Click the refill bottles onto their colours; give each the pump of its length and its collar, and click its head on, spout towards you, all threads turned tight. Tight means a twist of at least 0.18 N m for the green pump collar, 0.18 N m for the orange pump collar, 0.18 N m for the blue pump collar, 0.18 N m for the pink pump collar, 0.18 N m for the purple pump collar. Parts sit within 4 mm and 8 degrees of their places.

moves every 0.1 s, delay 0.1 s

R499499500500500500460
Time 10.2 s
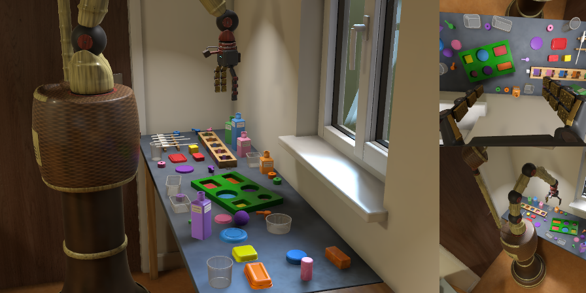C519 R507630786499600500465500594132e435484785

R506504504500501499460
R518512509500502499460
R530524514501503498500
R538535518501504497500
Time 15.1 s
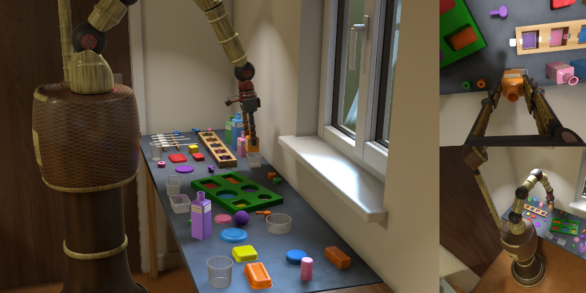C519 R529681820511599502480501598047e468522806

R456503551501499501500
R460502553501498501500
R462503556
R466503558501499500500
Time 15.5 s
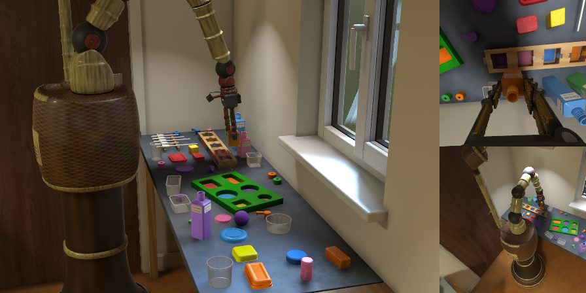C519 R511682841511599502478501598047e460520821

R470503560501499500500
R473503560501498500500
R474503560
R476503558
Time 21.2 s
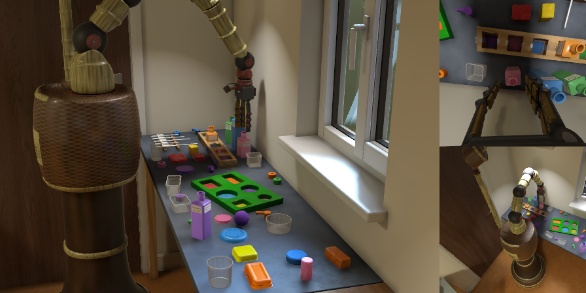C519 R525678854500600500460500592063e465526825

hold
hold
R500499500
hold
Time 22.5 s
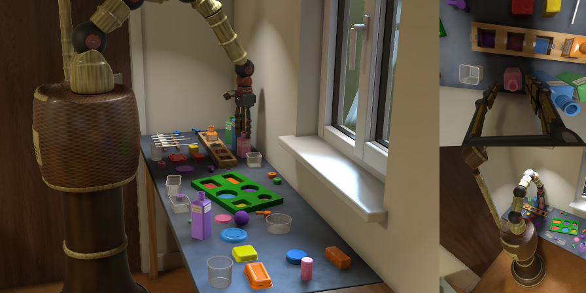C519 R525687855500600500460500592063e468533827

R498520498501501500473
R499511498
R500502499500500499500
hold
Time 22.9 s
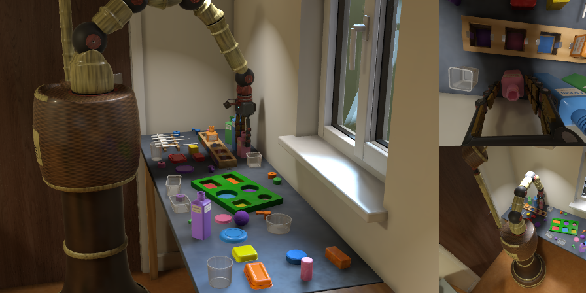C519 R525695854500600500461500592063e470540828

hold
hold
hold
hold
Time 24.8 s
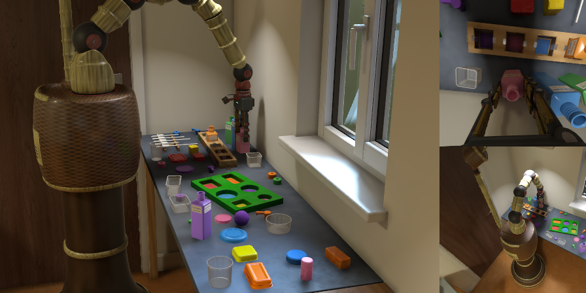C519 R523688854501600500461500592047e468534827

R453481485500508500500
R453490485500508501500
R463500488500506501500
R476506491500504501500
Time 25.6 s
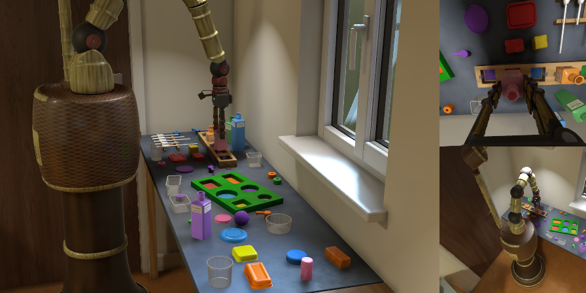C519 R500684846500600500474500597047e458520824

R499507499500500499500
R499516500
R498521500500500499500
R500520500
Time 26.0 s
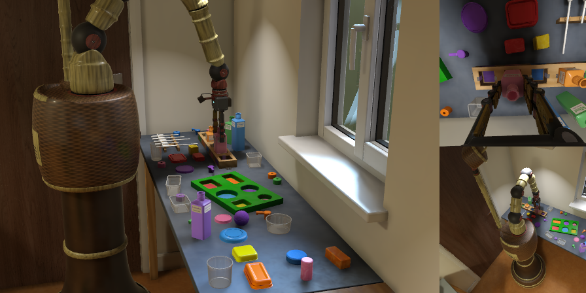C519 R500688846501600500474501597047e459523825

R499520499
R499517499
R498514498
hold
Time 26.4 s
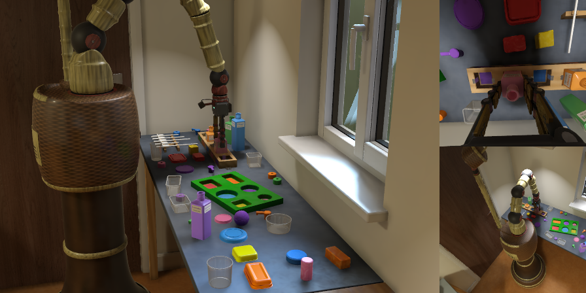C519 R500693847501600500474501597047e461528827

hold
R498506498
R498500498500500500512
R498498498
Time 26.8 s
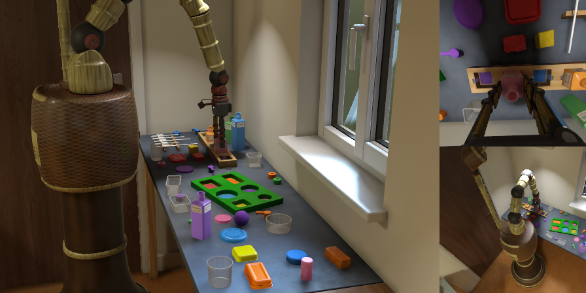C519 R500693847502600500474501597047e462529827

hold
hold
hold
hold
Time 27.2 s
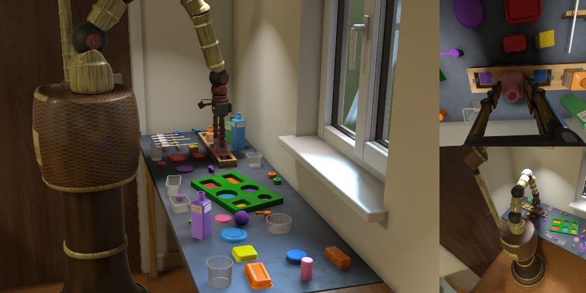C519 R500693846502600500474501597052e461528827

hold
hold
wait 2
R499484499
R499468499500500500504
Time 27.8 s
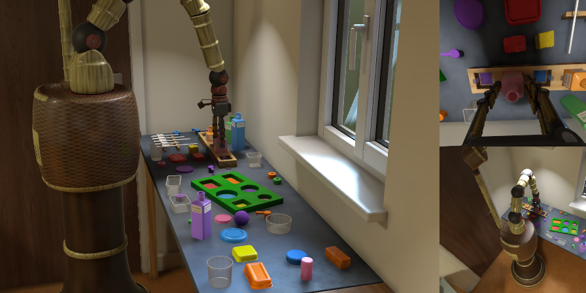C519 R500693846502600500474501597059e461528827

R499457501
R498457505500499500500
R496464525500493500500
R494475546500487501500
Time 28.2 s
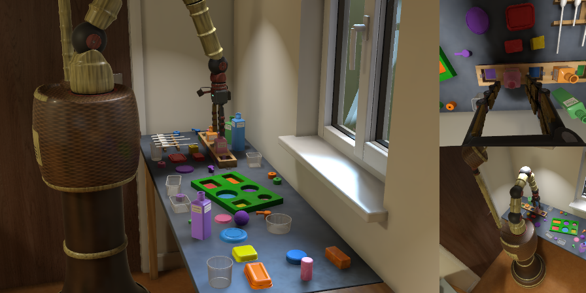C519 R499678847502600500474501597063e455516824

R496485559500484501500
R501490563500483501500
R510491561500483501500
R519491557501483501500
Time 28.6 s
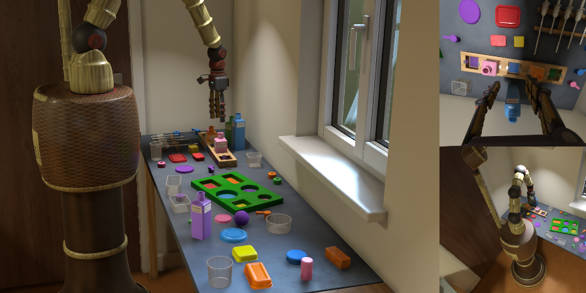C519 R498671870501600500454501589063e449515835

R528492552501483501500
R532496546501484500500
R525506533501489500500
R514515519501494500500
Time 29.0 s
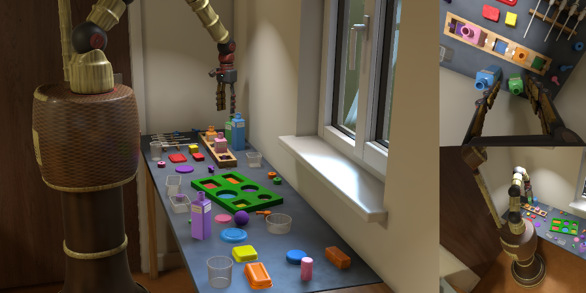C519 R508668894500600499433501574063e452524846

R505512506
R501502500501499499500
hold
hold
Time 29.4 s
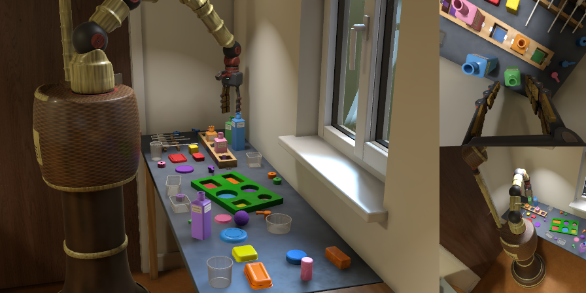C519 R512673900500600499429500570063e454531849

R500510499
R501521499
R500528499
R500526499
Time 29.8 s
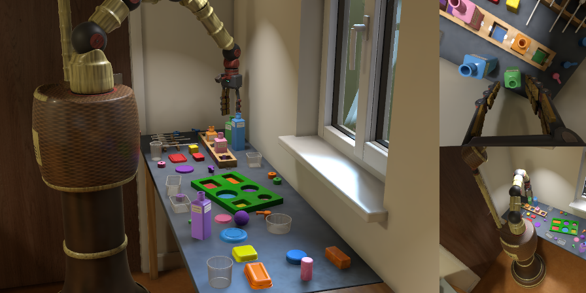C519 R512678899500600500429500570063e455535850

R498524498
R499520498501500499474
R499511499
R499503498
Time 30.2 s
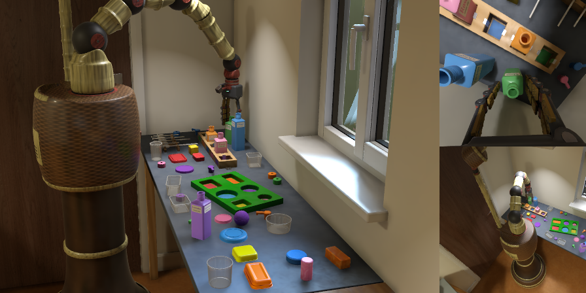C519 R513689900500600500429500570063e457543852

hold
hold
hold
hold
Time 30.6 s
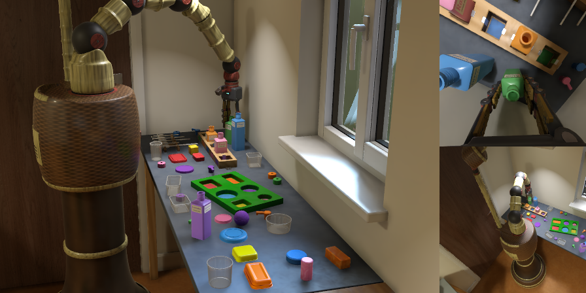C519 R513690899500600500429500570047e458543852

hold
hold
hold
hold
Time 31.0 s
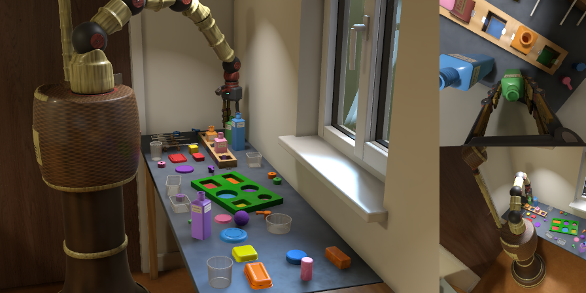C519 R513690899500600500429500570047e458543852

hold
R497479500
R492459501500502500500
R477446506500513500500
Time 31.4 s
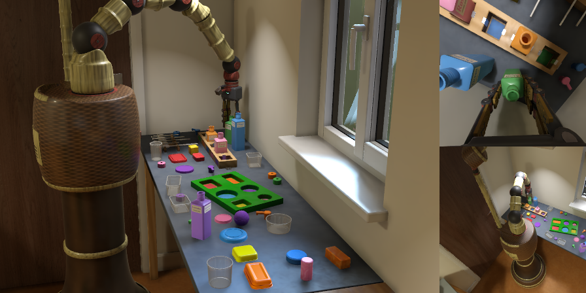C519 R512688900500600500429500570047e457541851

R458452509500525501500
R443472515500531501500
R438496517500531501500
R453519513500522501500
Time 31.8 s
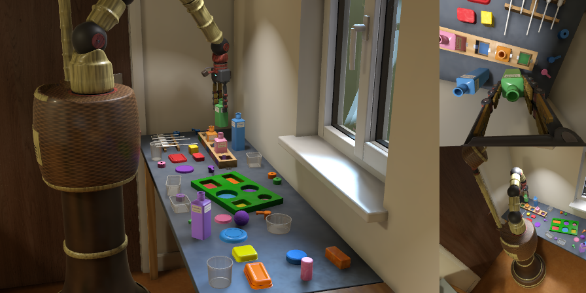C519 R497669904501600501453500588047e445523851

R476527507500512501500
R492520501
R499506499
R499497498
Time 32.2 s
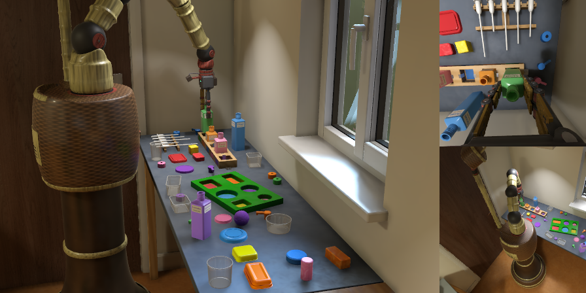C519 R484679907501600499474501597047e441527857

hold
hold
hold
hold
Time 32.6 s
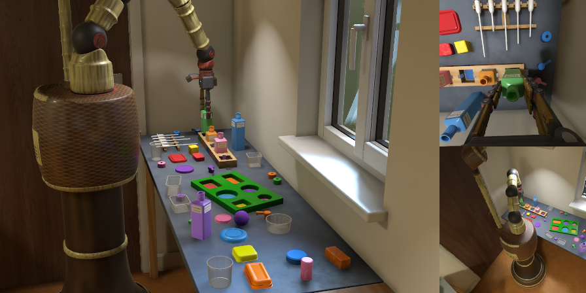C519 R483679907501600500474500596047e441527856

hold
R500498499
hold
hold
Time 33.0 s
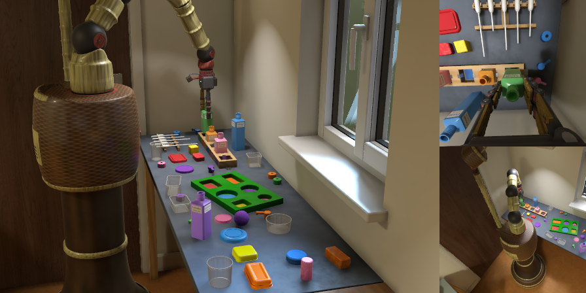C519 R484679907501600500474500596047e441527856

hold
R499507498500501499500
R499516498
R498521498
R500519499
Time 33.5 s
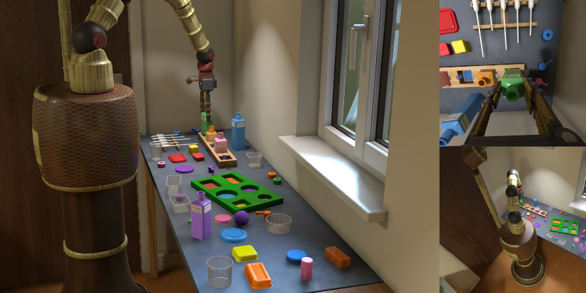C519 R484682907501600500475501597047e441530858

R499519499
R499517498
R499513499500500499500
hold
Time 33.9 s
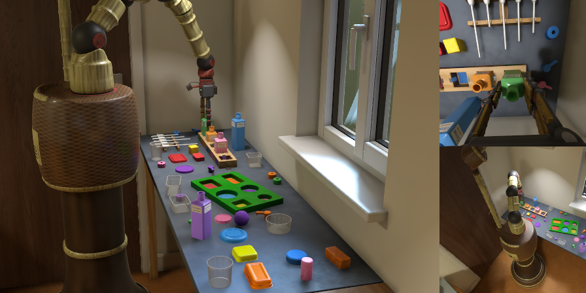C519 R484688907501600500475501597047e443535859

hold
R498506499
R498500499500500499512
R498498499
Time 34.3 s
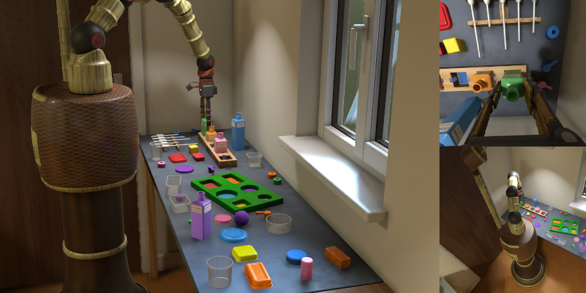C519 R484689907501600500475501597047e443536860

Re503500505
hold
hold
hold
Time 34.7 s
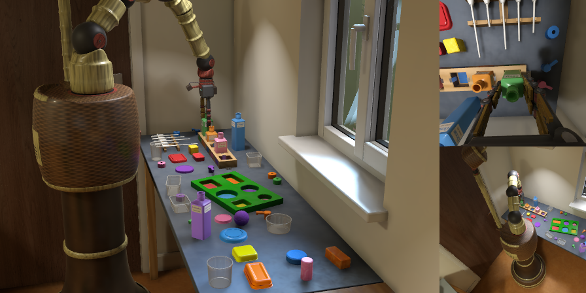C519 R484689907501600499475501597050e443534860

hold
hold
hold
hold
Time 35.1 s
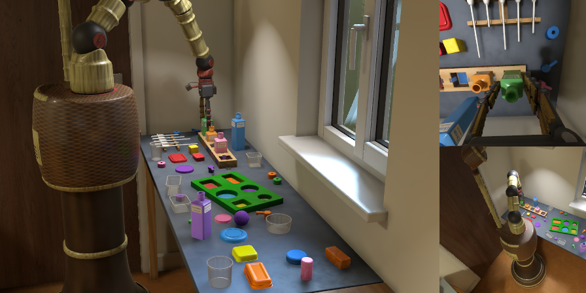C519 R484688907502600499474501597059e443534860

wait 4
R499498498
hold
R500498498
hold
R499495499
R499482499
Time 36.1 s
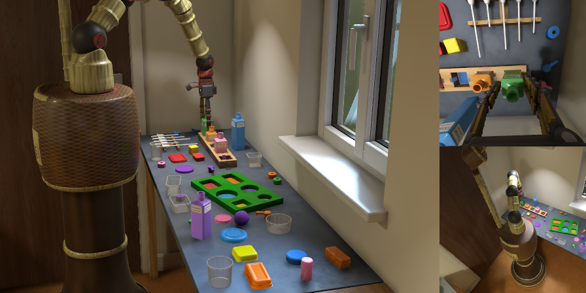C519 R484688907502600499475501597059e443534860

R500467498500500500504
R502456496
R506454492500499501500
R521461479500498501500
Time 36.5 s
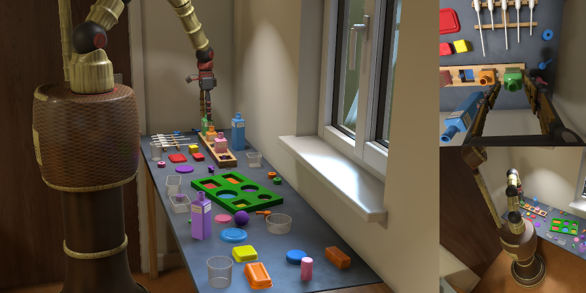C519 R484677907502600500474501597059e440525856

R537470464500496501500
R547478456500496501500
R549481455500496501500
R547484455500496500500
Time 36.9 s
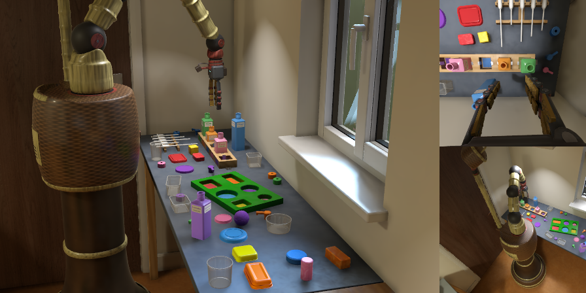C519 R498664895501600500470500595063e445517845

R544487457500496500500
R533499467499497500500
R521511479
R508511490499499499500
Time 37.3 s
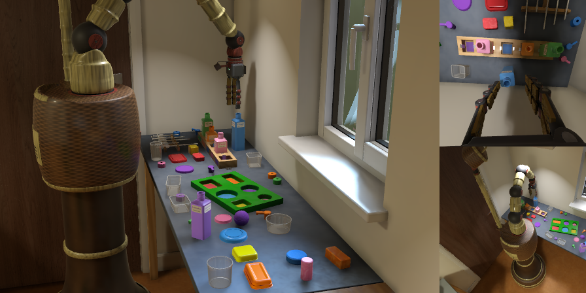C519 R517660878500600501465499594063e455517835

R502503497
hold
hold
R499509498500498500500
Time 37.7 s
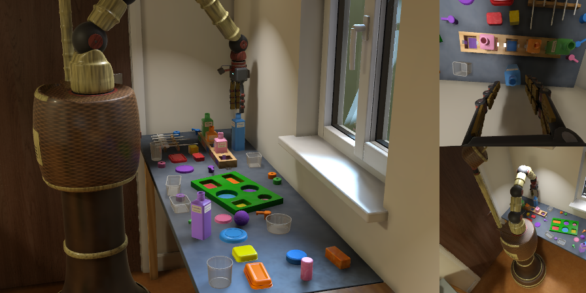C519 R519663876500600500464500593063e456519835

R500520499500496500500
R500527499
R500526500
R499525499
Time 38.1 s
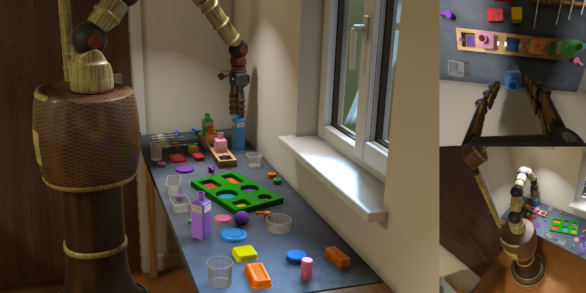C519 R519671876500600500461500592063e459524836

R499521499501500500473
R498512498
hold
R499498498500500499500
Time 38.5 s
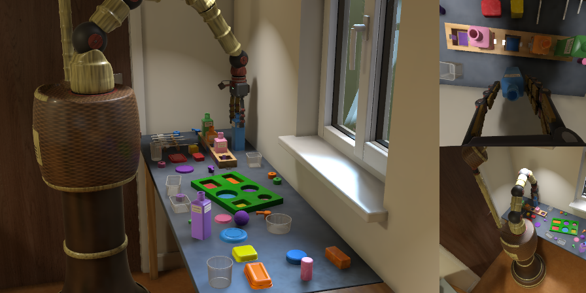C519 R519680876499600500461500592063e462531838

hold
hold
hold
hold
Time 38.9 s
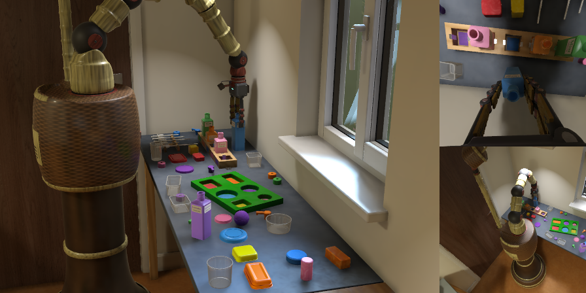C519 R519680876500600500461500592048e461531838

hold
hold
hold
hold
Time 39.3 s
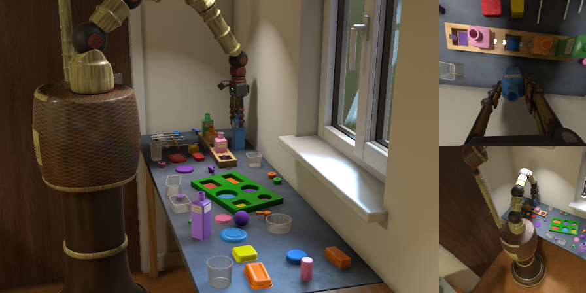C519 R519680876500600500461500592047e461531838

R497485498
R493473497500501500500
R479467492500504500500
R462472485500507500500
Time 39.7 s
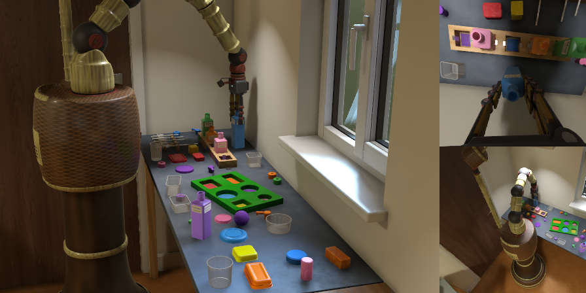C519 R518675876500600500461500592047e459526837

R454480482500508500500
R453489482500508501500
R463500486500506501500
R477505491500503501500
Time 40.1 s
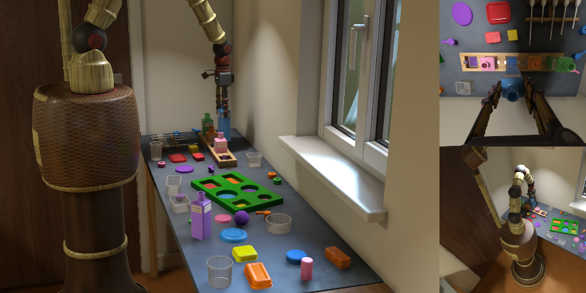C519 R501667869501600501472500596047e449512833

R489504495
hold
R499498499
hold
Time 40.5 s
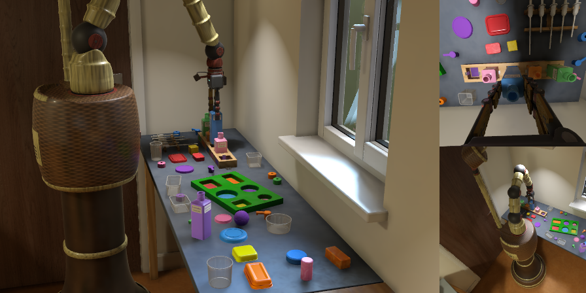C519 R494669866500600500474500597047e447511832

R499499499
R499507499
R499516499500501499500
R498520499
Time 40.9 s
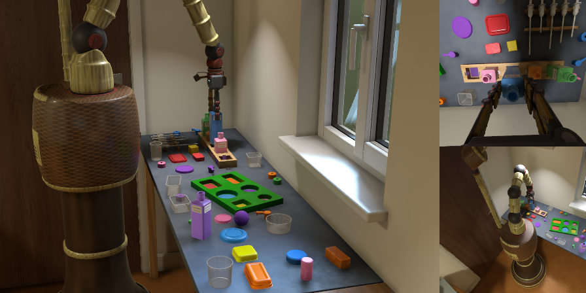C519 R494670867500600500474500597047e448512833

R499520499
R499519498
R499518498
R498514498
